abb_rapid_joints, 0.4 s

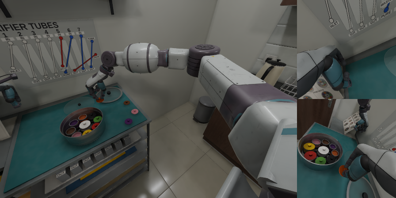R joints 115 47 -94 84 108 -51 -31, 832 -185 983, 1 1 -100, 49 87 1, 0, tips 21 43 153, 24 72 155, 9 56 78. L joints 127 23 -120 55 88 -45 44, 1033 187 999, 0 -1 -100, -100 -7 0, 15, tips 24 -33 133, 26 -83 135, 8 -54 93. Torso joints 450. Base. Camera 197 -55 1418, 60 -50 -62, -64 -77 0
T_ROB_R: MoveAbsJ [115.3,46.9,-94.4,84.3,107.9,-51.1,-30.7], vmax, fine, tool0;
T_ROB_R: g_MoveTo 0.1;
T_ROB_R: Set_thumb [21.5,43.4,152.8];
T_ROB_R: Set_index [24.1,72.2,154.8];
T_ROB_R: Set_middle [8.9,55.5,78.3];
T_ROB_L: MoveAbsJ [127.0,22.7,-120.1,55.3,88.1,-45.3,44.3], vmax, fine, tool0;
T_ROB_L: g_MoveTo 15.3;
T_ROB_L: Set_thumb [24.0,-33.2,133.2];
T_ROB_L: Set_index [25.6,-83.3,135.1];
T_ROB_L: Set_middle [8.4,-54.4,93.2];
Set_torso [449.8];
Set_base [0.0,0.0,0.0];

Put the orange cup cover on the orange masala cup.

T_ROB_R: MoveAbsJ [115.6,40.4,-94.6,86.0,106.3,-50.4,-27.1], vmax, fine, tool0;
T_ROB_R: g_MoveTo 0.2;
T_ROB_R: Set_thumb [22.4,54.9,149.1];
T_ROB_R: Set_index [25.9,60.9,151.2];
T_ROB_R: Set_middle [8.9,55.5,78.1];
T_ROB_L: MoveAbsJ [126.9,22.6,-120.1,55.3,88.1,-45.2,44.2], vmax, fine, tool0;
T_ROB_L: g_MoveTo 15.2;
T_ROB_L: Set_thumb [23.9,-33.4,133.2];
T_ROB_L: Set_index [25.7,-83.3,135.1];
T_ROB_L: Set_middle [8.4,-54.5,92.8];
Set_base [0.0,0.1,0.0];
